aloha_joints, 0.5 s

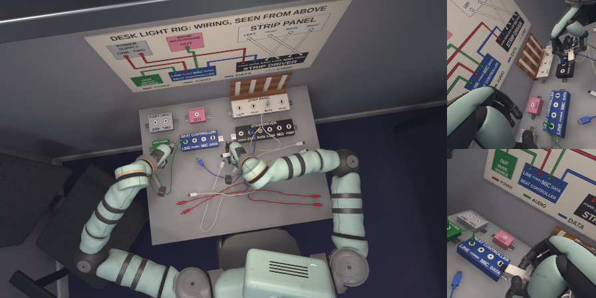R joints 95 36 -59 112 87 -104 130, 502 65 176, -1 35 -94, 100 3 0, 4, tips 15 27 91, 16 49 92, 5 38 53. L joints 74 85 -29 111 125 -93 40, 511 261 255, -1 0 -100, -82 57 1, 11, tips 14 -23 91, 14 -57 91, 5 -36 62. Torso joints 161. Base. Camera 358 86 1150, 17 -1 -99, -15 -99 -2
[1.293, 1.486, -0.507, 1.935, 2.180, -1.619, 0.703, 0.14, 0.014, -0.023, 0.091, 0.014, -0.057, 0.091, 0.005, -0.036, 0.062, 1.663, 0.627, -1.022, 1.952, 1.512, -1.821, 2.272, 0.05, 0.015, 0.027, 0.091, 0.016, 0.049, 0.092, 0.005, 0.038, 0.053, 0.161, 0.000, 0.000, 0.000]

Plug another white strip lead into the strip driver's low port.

[1.296, 1.484, -0.509, 1.934, 2.178, -1.621, 0.705, 0.14, 0.015, -0.023, 0.091, 0.014, -0.056, 0.091, 0.005, -0.036, 0.062, 1.848, 0.689, -1.051, 1.835, 1.781, -1.982, 2.171, 0.00, 0.016, 0.034, 0.088, 0.017, 0.042, 0.088, 0.005, 0.038, 0.052, 0.161, 0.000, 0.000, 0.000]
